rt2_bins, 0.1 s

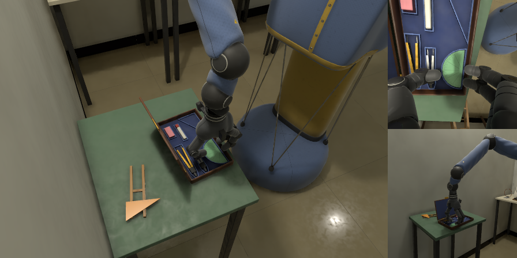R 707 97 27, -7 -3 -100, -97 22 6, 46, tips 0 -35 159, 15 34 160, -15 34 160. Camera 1141 470 844, -43 -45 -78, -75 66 2

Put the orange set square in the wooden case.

0 128 128 128 128 128 128 176 128 128 128 128 128 128 128 128 128
